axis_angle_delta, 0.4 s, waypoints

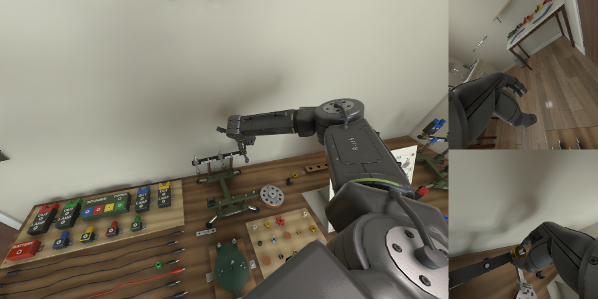R 568 -401 1026, 0 0 -100, 43 -90 0, 12, tips 13 22 104, 13 57 105, 5 37 53, -9 35 48, -18 35 43. L 470 686 1108, -1 0 -100, 8 -100 0, 44, tips 12 -11 105, 20 -67 105, 6 -68 105, -8 -34 55, -18 -33 50. Base. Head -30 43. Camera 127 -40 1543, 63 -37 -68, -51 -86 0

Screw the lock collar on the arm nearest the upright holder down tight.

right position: -0.1 -0.1 0.1; rotation: -0.12 0.55 -0.83 0.6; gripper: 0.0; thumb: 0.2 1.5 -0.4; index: 0.1 -1.4 -0.4; middle: 0.0 0.1 0.0; ring: 0.0 0.1 -0.1; little: 0.0 -0.1 0.0
left position: -0.1 0.0 0.1; rotation: 0.12 -0.98 0.13 0.1; gripper: 4.4; thumb: 0.0 0.0 0.0; index: 0.0 0.0 0.0; middle: 0.0 0.0 0.0; ring: 0.0 0.0 0.0; little: 0.0 0.0 0.0
base: 0.0 0.0 0.0
